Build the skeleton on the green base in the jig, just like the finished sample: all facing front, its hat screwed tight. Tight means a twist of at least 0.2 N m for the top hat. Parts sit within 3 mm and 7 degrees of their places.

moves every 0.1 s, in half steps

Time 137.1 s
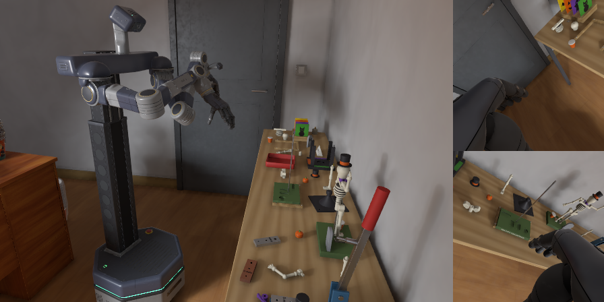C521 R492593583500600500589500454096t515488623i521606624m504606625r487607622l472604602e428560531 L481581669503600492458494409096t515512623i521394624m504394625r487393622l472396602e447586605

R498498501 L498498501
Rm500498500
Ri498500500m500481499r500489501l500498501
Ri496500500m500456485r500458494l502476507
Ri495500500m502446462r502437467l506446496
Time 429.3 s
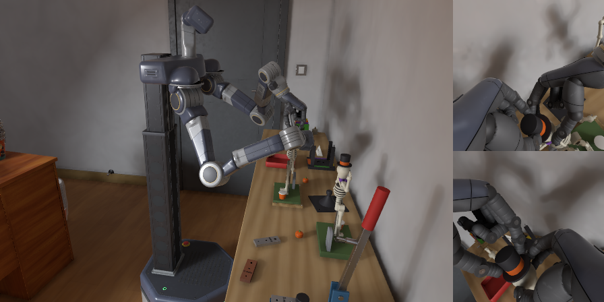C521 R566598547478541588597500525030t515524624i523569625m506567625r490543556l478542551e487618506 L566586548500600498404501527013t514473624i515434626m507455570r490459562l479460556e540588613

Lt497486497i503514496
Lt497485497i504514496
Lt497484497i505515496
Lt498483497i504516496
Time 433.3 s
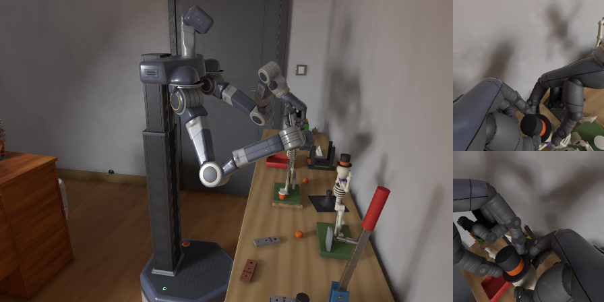C521 R566598547477541588597500525030t515524624i523569625m506567625r490543556l478542551e487618506 L566586548500600497404501527013t513473624i517435626m507455570r490459562l479460556e540588613

Li504515496
Lt497483497i505515496
Lt497482497i504516496
Lt499482497i502516496
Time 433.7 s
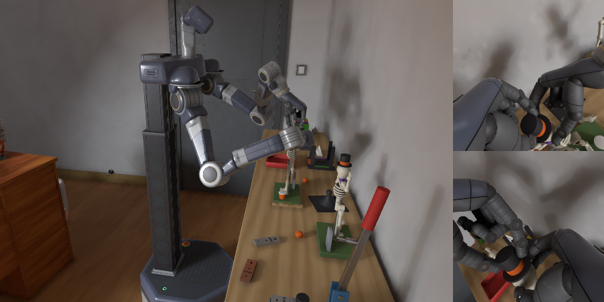C521 R566598547478541588597500525030t515524624i523569625m506567625r490543556l478542551e487618506 L566586548500600497404501527008t505470625i525437626m507455570r490459562l479460556e540588613

L499500503t501483497i500516495
Lt503483497
Lt497498500i503502500
Lt495501500i504499500
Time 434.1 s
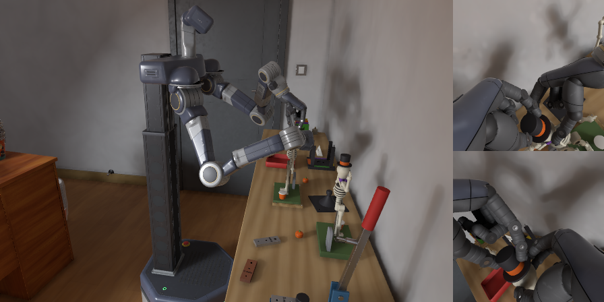C521 R566598547478541588597500525030t515524624i523569625m506567625r490543556l478542551e487618506 L566586548500600498404501526004t499467624i530440626m507455570r490459562l479460556e540588613

Lt496502500i503498500
Lt501505500i498495500
Lt509508500i491492500
Lt515508500i486492500
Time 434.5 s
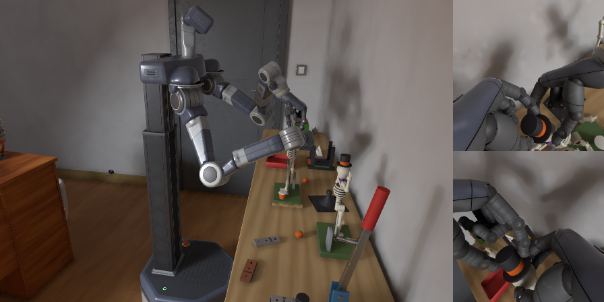C521 R566598547477541588597500525030t515524624i523569625m506567625r490543556l478542551e487618506 L566586548500600498404501526014t503473625i525433626m507455570r490459562l479460556e540588613

Lt514506500i487495500
Lt509499499i493502499
Lt504490498i498510498
Lt502485497i501515497
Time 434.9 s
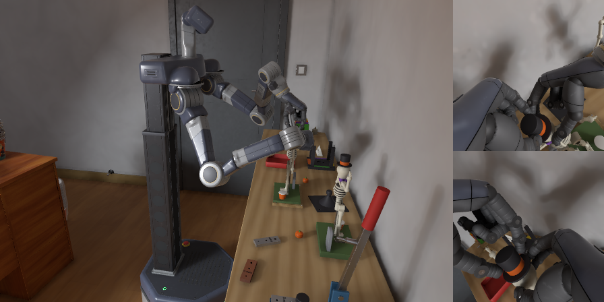C521 R566598547477541588597500525030t515524624i523569625m506567625r490543556l478542551e487618506 L566586548500600498404501527014t514473624i515434625m507455570r490459562l479460556e540588613

Lt499485497i502514497
Lt498486497i502514497
Lt498486497i503514497
Lt497485497i504514496
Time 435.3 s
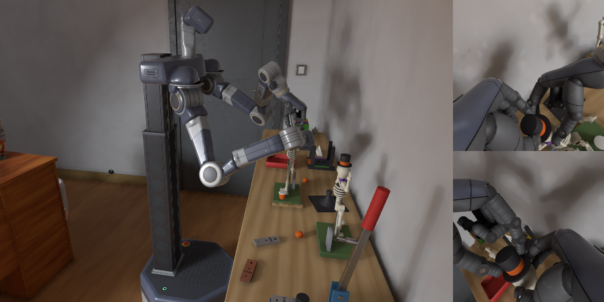C521 R566598547477541588597500525030t515524624i523569625m506567625r490543556l478542551e487618506 L566586548500600497404501527013t512473624i517434626m507455570r490459562l479460556e540588613

Lt497484497i505515496
Lt497483497i504516496
Lt499482497i502516496
Lt500482497i500516495
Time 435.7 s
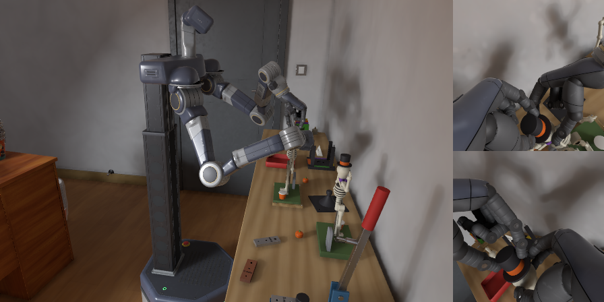C521 R566598547478541588597500525030t515524624i523569625m506567625r490543556l478542551e487618506 L566586548500600497404501527007t503469624i526438626m507455570r490459562l479460556e540588613

hold
Lt497497500i503503500
Lt496500500i504500500
Lt496501500i505499500
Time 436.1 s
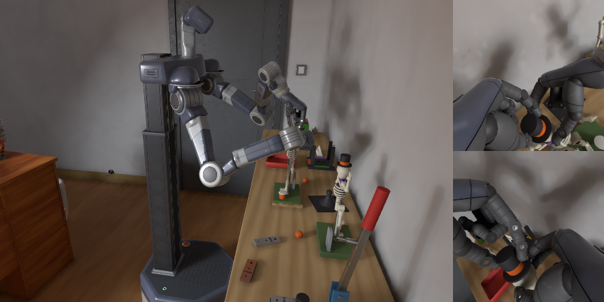C521 R566598547477541588597500525030t515524624i523569625m506567625r490543556l478542551e487618506 L566586548500600498404501526005t498467624i531439626m507455570r490459562l479460556e540588613

Lt499503500i501496500
Lt506507500i494493500
Lt513508500i488492500
Lt515507500i486494500
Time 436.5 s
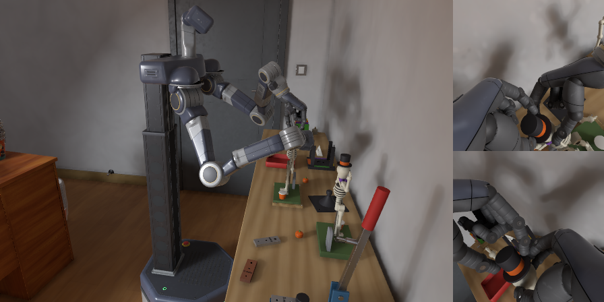C521 R566598547477541588597500525030t515524624i523569625m506567625r490543556l478542551e487618506 L566586548500600498404501527016t507474625i523431626m507455570r490459562l479460556e540588613

Rt505534487 Lt511502499i490499499
Lt505494499i495507499
Lt502487497i499514497
Lt501485497i501515497
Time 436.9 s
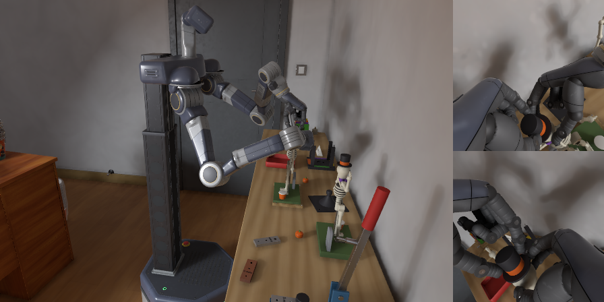C521 R566598547477541588597500525030t515524624i523569625m506567625r490543556l478542551e487618506 L566586548500600498404501527013t514473624i515434625m507455570r490459562l479460556e540588613

Lt498486497i502514497
Lt498486497i503514497
Lt497485497i504514496
Lt497484497i505515496
Lt497483497i505515496
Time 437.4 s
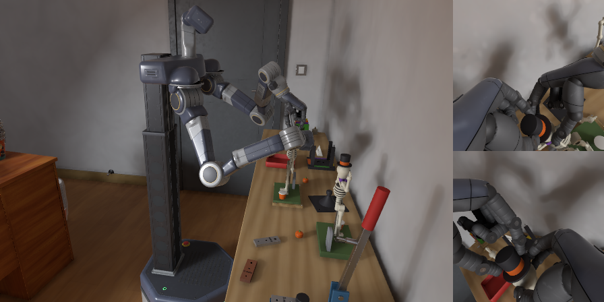C521 R566598547478541588597500525030t515524624i523569625m506567625r490543556l478542551e487618506 L566586548500600497404501526012t510472624i519435626m507455570r490459562l479460556e540588613

Lt498482497i504516496
Lt500482497i502516495
Lt502483497i500516495
hold
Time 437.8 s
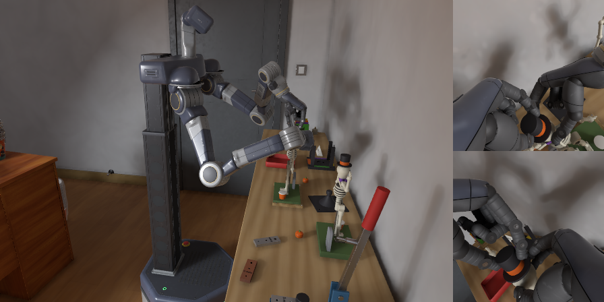C521 R566598547478541588597500525030t515524624i523569625m506567625r490543556l478542551e487618506 L566586548500600498404501526005t502467624i528439626m507455570r490459562l479460556e540588613

L499500503t497499500i503501500
Lt495502500i504498500
Lt496503500i502497500
Lt502505500i497494500
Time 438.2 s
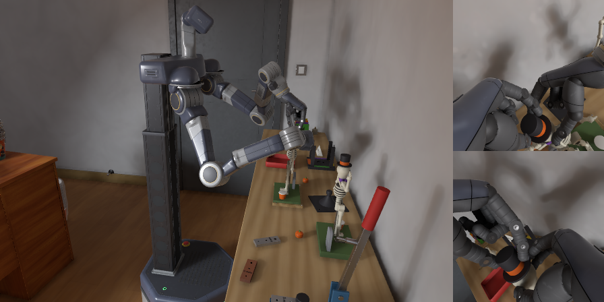C521 R566598547477541588597500525030t515524624i523569625m506567625r490543556l478542551e487618506 L566586548500600498404501526006t497468624i532438626m507455570r490459562l479460556e540588613

Lt510508500i490492500
Lt515508500i486493500
Lt513504500i488497500
Lt508497499i494504499
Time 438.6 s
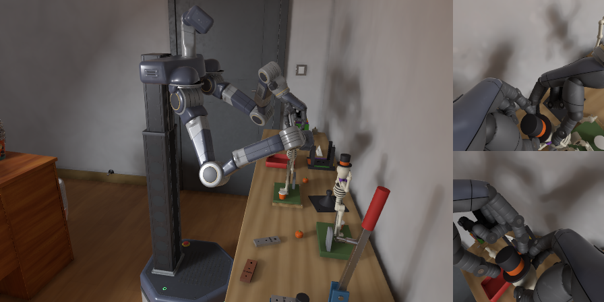C521 R566598547478541588597500525030t515524624i523569625m506567625r490543556l478542551e487618506 L566586548500600498404501527018t511476624i518430626m507455570r490459562l479460556e540588613

Lt504489498i499512498
Lt502485497i501515497
Lt499486497i502514497
Lt498486497
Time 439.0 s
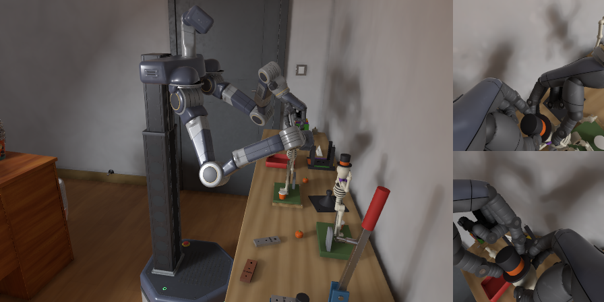C521 R566598547478541588597500525030t515524624i523569625m506567625r490543556l478542551e487618506 L566586548500600497404501527013t514473624i516434626m507455570r490459562l479460556e540588613

Lt498486497i503514496
Lt497485497i503514496
Lt497484497i504515496
Lt497483497i504516496
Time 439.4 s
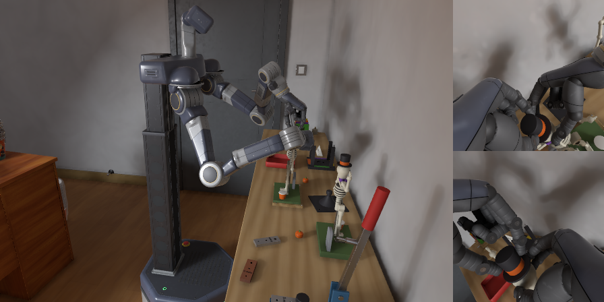C521 R566598547478541588597500525030t515524624i523569625m506567625r490543556l478542551e487618506 L566586548500600497404501527012t509472624i520435626m507455570r490459562l479460556e540588613

Lt498482497i503516496
Li501516496
Lt502483498i499516496
Lt497497500i503502500
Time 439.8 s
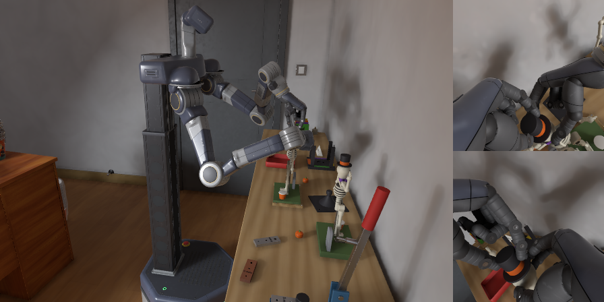C521 R566598547478541588597500525030t515524624i523569625m506567625r490543556l478542551e487618506 L566586548500600498404501526004t501467624i528440626m507455570r490459562l479460556e540588613

Lt495500500i504499500
Lt496502500i504498500
Lt501504500i500496500
Lt508507500i493493500
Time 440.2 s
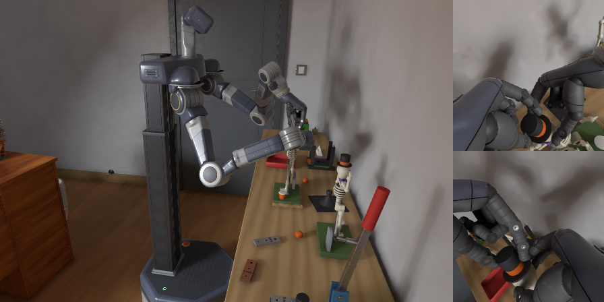C521 R566598547477541588597500525030t515524624i523569625m506567625r490543556l478542551e487618506 L566586548500600498404501526007t497469625i532438626m507455570r490459562l479460556e540588613

Lt514508500i487492500
Lt514507499i486494499
Lt509501499i491501499
Lt505492498i497509498
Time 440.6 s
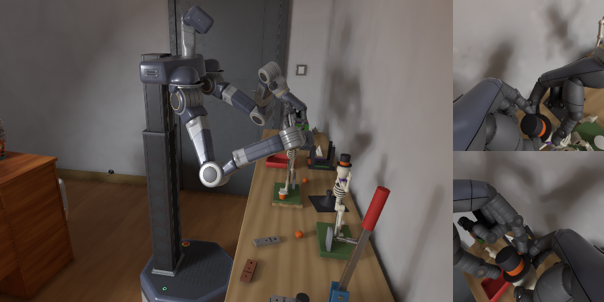C521 R566598547478541588597500525030t515524624i523569625m506567625r490543556l478542551e487618506 L566586548500600498404501527018t513476624i516430626m507455570r490459562l479460556e540588613

Lt502486498i500515498
Lt499485497i502515497
Rt503534488 Lt498486497
Lt498486497i503514496
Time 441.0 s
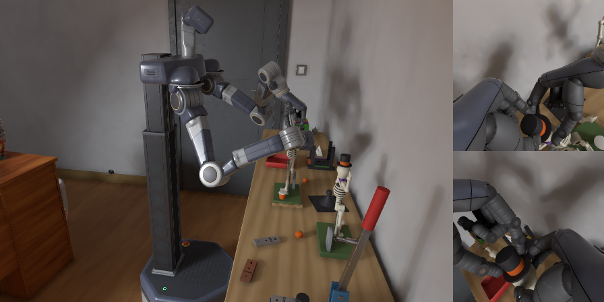C521 R566598547478541588597500525030t515524624i523569625m506567625r490543556l478542551e487618506 L566586548500600497404501527013t513473624i516434626m507455570r490459562l479460556e540588613

Lt498485497i504514496
Lt497484497i504515496
Lt497483497i504515496
Lt498483497i503516496
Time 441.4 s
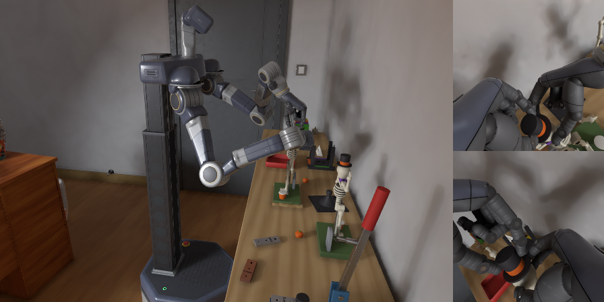C521 R566598547478541588597500525030t515524624i523569625m506567625r490543556l478542551e487618506 L566586548500600497404501526011t507471624i522435626m507455570r490459562l479460556e540588613

Lt500482497i502516495
Li500516496
Lt497497500i503503500
Lt496500500i503500500
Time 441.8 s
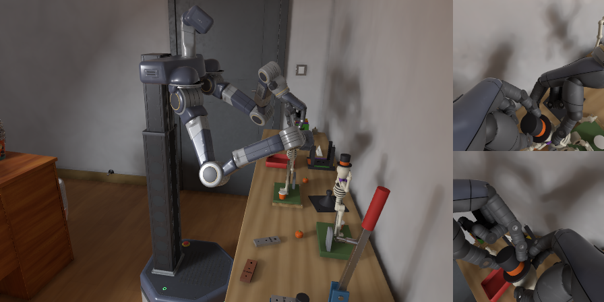C521 R566598547478541588597500525030t515524624i523569625m506567625r490543556l478542551e487618506 L566586548500600498404501526004t500467624i529440626m507455570r490459562l479460556e540588613

Lt496501500i504498499
Lt498502500i501497499
Lt505506500i496494500
Lt511508500i489492500
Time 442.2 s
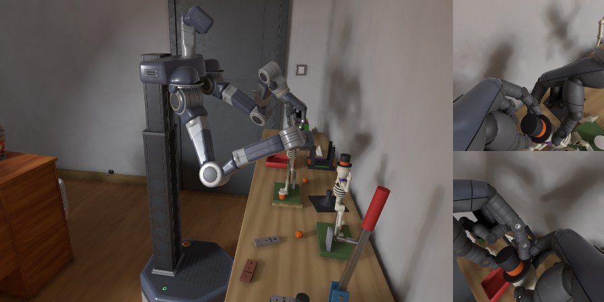C521 R566598547477541588597500525030t515523624i523569625m506567625r490543556l478542551e487618506 L566586548500600498404501526009t498470624i530436625m507455570r490459562l479460556e540588613

Lt515508500i486494500
Lt512503500i489498500
Lt507495499i495505499
Lt503488498i499513498
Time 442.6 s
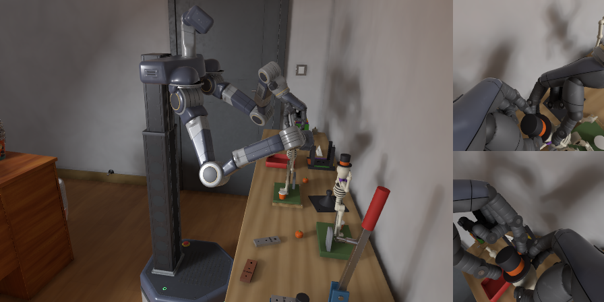C521 R566598547477541588597500525030t515524624i523569625m506567625r490543556l478542551e487618506 L566586548500600498404501527016t514475624i516432625m507455570r490459562l479460556e540588613

Lt502485497i501515497
Lt498486497i502514497
hold
Lt497485496i503514496
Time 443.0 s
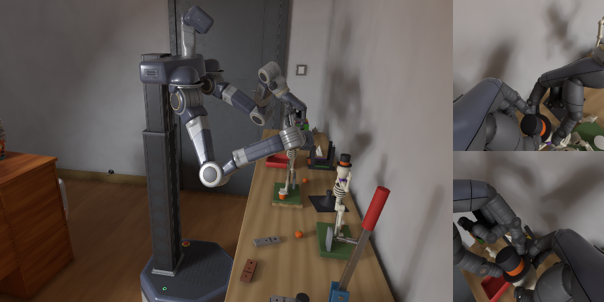C521 R566598547477541588597500525030t515524624i523569625m506567625r490543556l478542551e487618506 L566586548500600497404501527013t513473624i516434626m507455570r490459562l479460556e540588613

Lt497485497i504515496
Lt497484497i505515496
Lt497483497i504516496
Lt499482497i503516496
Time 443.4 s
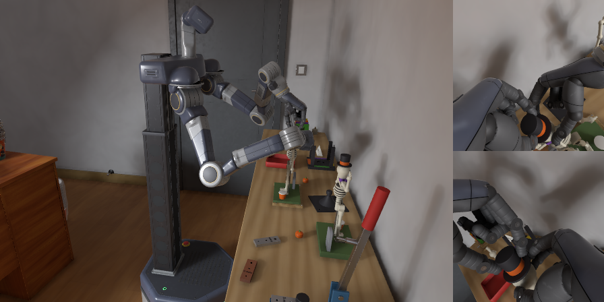C521 R566598547478541588597500525030t515524624i523569625m506567625r490543556l478542551e487618506 L566586548500600497404501526010t506471624i523436626m507455570r490459562l479460556e540588613

Lt500482498i500516496
L499500503i498515496
Lt497498500i503501500
Lt495501499i504499499
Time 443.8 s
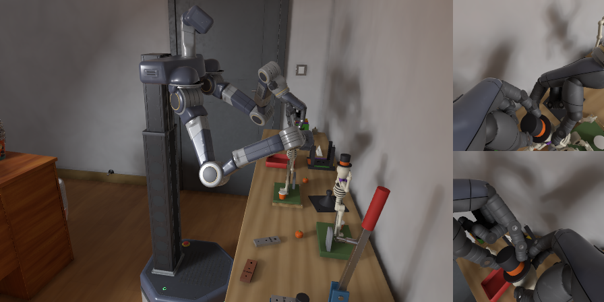C521 R566598547478541588597500525030t515524624i523569625m506567625r490543556l478542551e487618506 L566586548500600498404501526004t500467625i529440626m507455570r490459562l479460556e540588613

Lt496502499i503498499
Lt502505500i499495500
Lt509508500i492492500
Lt514508500i486492500
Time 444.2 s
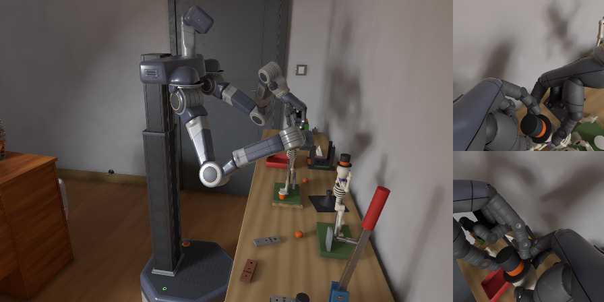C521 R566598547477541588597500525030t515523624i523569625m506567625r490543556l478542551e487618506 L566586548500600498404501526012t501472624i528434626m507455570r490459562l479460556e540588613

Lt514506500i487495500
Lt509499500i492502500
Lt505490498i498510498
Lt502484497i501516497
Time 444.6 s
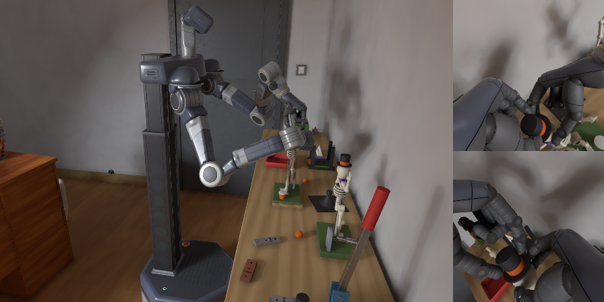C521 R566598547477541588597500525030t515524624i523569625m506567625r490543556l478542551e487618506 L566586548500600498404501527015t514474624i515433625m507455570r490459562l479460556e540588613

Lt498485497i502515497
hold
Lt497486496i503514496
Lt497485497i504514496
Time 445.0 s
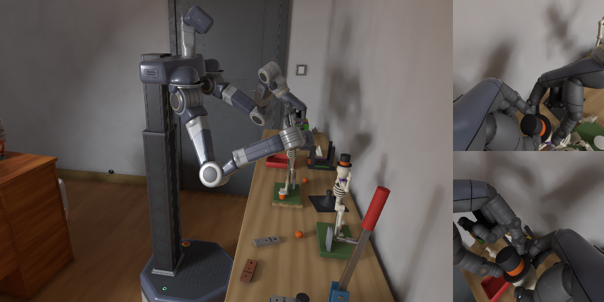C521 R566598547477541588597500525030t515524624i523569625m506567625r490543556l478542551e487618506 L566586548500600497404501527013t512473624i516434626m507455570r490459562l479460556e540588613

Rt505534488m500485495 Lt497484497i505515496
Lt497483497i504515496
Lt499482497i503516496
Lt500482497i500516495
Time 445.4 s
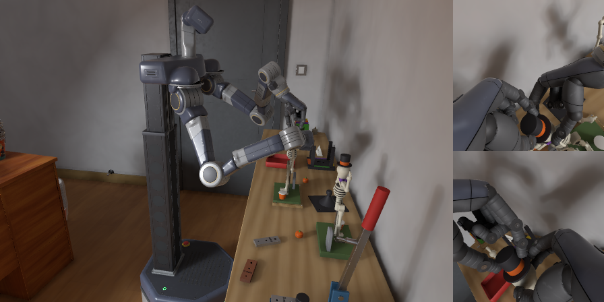C521 R566598547478541588597500525030t515523624i523569625m507567625r490543556l478542551e487618506 L566586548500600498404501526008t504470624i525437626m507455570r490459562l479460556e540588613

Li499516496
Lt497497500i503503500
Lt496500500i504500500
Lt496501500i504498499
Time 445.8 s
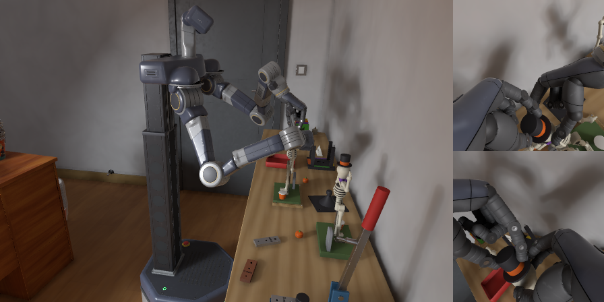C521 R566598547478541588597500525030t515523624i523569625m507567625r490543556l478542551e487618506 L566586548500600498404501526005t499468624i530440626m507455570r490459562l479460556e540588613

Lt499503500i500496500
Lt506507500i494493500
Lt513508500i488492500
Lt515507500i486494500
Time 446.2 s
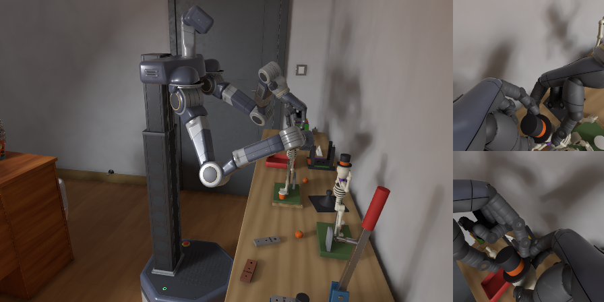C521 R566598547477541588597500525030t516523624i523569625m507567625r490543556l478542551e487618506 L566586548500600498404501526014t504473625i525433626m507455570r490459562l479460556e540588613

Lt511502499i490499499
Lt506494499i496507499
Lt503487498i500513498
Lt501485497i501515497
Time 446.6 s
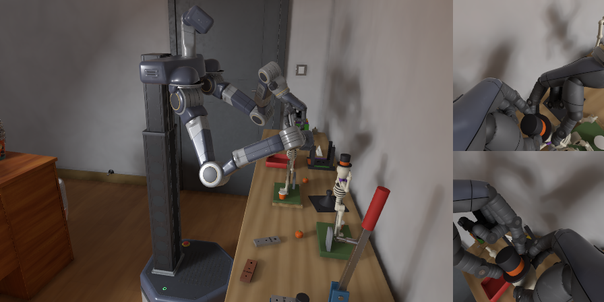C521 R566598547478541588597500525030t516523624i523569625m507567625r490543556l478542551e487618506 L566586548500600498404501527014t514473624i516434626m507455570r490459562l479460556e540588613

Lt498486497i502514497
Li503514496
Lt497485497i504514496
Lt497484497i504515496
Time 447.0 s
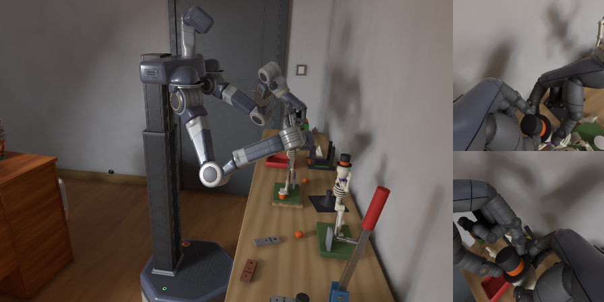C521 R566598547478541588597500525030t516523624i523569625m507567625r490543556l478542551e487618506 L566586548500600497404501527013t512473624i518435626m507455570r490459562l479460556e540588613

Lt497483497i504515496
Lt498482497i503516496
Lt499482497i502516496
Lt501482497i500516495
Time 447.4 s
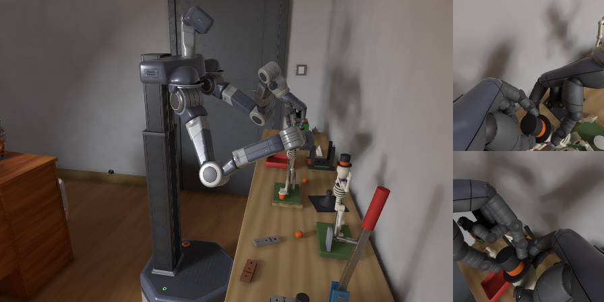C521 R566598547478541588597500525030t516523624i523569625m507567625r490543556l478542551e487618506 L566586548500600498404501527007t503469624i526438626m507455570r490459562l479460556e540588613

hold
Lt497499500i503501500
Lt495502500i504498500
Lt497503500i503497500
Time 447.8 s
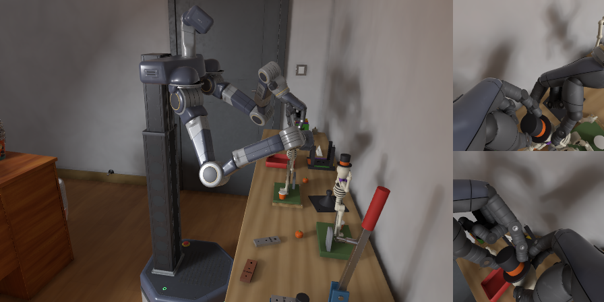C521 R566598547477541588597500525030t516523624i523569625m507567625r490543556l478542551e487618506 L566586548500600498404501526005t498467624i531440626m507455570r490459562l479460556e540588613

Lt503505500i497494500
Lt510508500i490492500
Lt515508500i486493500
Lt513504500i488497500
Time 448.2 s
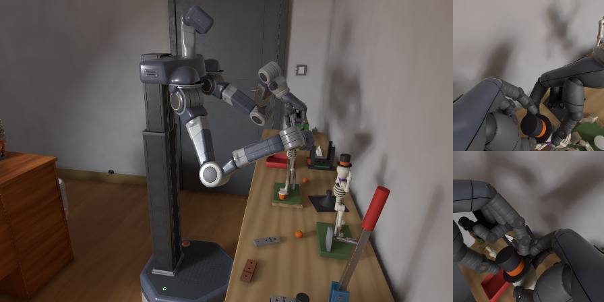C521 R566598547477541588597500525030t516523624i523569625m507567625r490543556l478542551e487618506 L566586548500600498404501526016t507475624i522431626m507455570r490459562l479460556e540588613

Rt503534488m499485494 Lt508497499i494504499
Lt503489498i498511498
Lt502485497i501515497
Lt499486497i502514497
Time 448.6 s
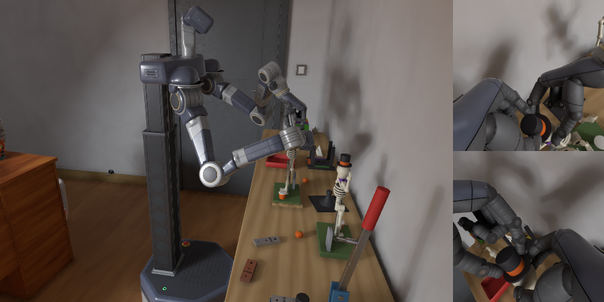C521 R566598547478541588597500525030t515523624i523569625m506567625r490543556l478542551e487618506 L566586548500600498404501527013t514473624i515434625m507455570r490459562l479460556e540588613

Lt498486497
Li503514496
Lt497485497i504514496
Lt497484497i505515496
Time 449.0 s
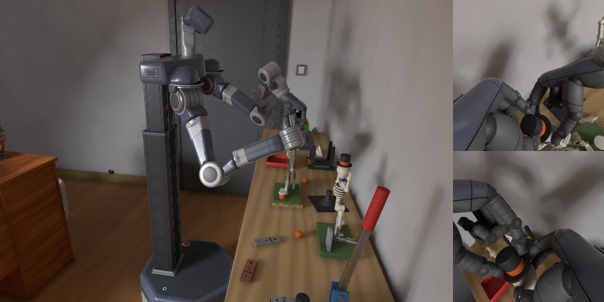C521 R566598547478541588597500525030t515523624i523569625m506567625r490543556l478542551e487618506 L566586548500600497404501526012t511473624i518435626m507455570r490459562l479460556e540588613

Lt497483497i504516496
Lt499482497i503516496
Lt501482498i501516496
L499500503i498515496
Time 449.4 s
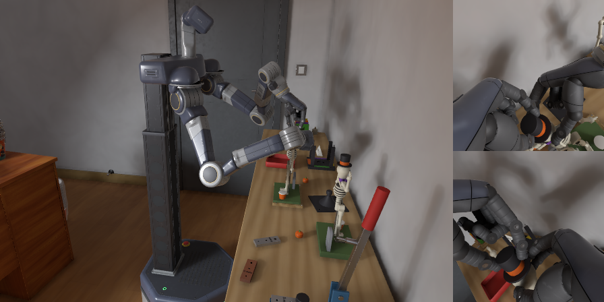C521 R566598547478541588597500525030t515523624i523569625m506567625r490543556l478542551e487618506 L566586548500600498404501526006t502468624i528439626m507455570r490459562l479460556e540588613

Lt497498500i502502500
Lt496501500i504499500
Lt496501499i504498499
Lt500504499i500495499
